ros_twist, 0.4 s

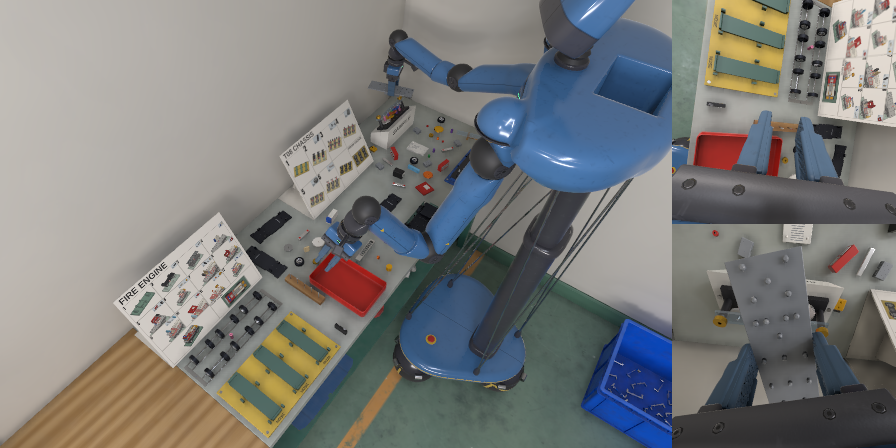R 701 -364 250, 0 0 -100, -29 96 0, 57. L 351 564 342, 31 40 -86, 94 -3 33, 27. Base. Camera -119 1138 1444, 37 -50 -78, -80 -60 0

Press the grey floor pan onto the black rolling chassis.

right_twist: {linear: {x: 0.000, y: 0.000, z: 0.000}, angular: {x: 0.00, y: 0.00, z: 0.00}}
right_gripper: {position: 0.047}
left_twist: {linear: {x: 0.000, y: 0.000, z: 0.000}, angular: {x: 0.00, y: 0.00, z: 0.00}}
left_gripper: {position: 0.027}
cmd_vel: {linear: {x: 0.001, y: 0.053}, angular: {z: 0.001}}
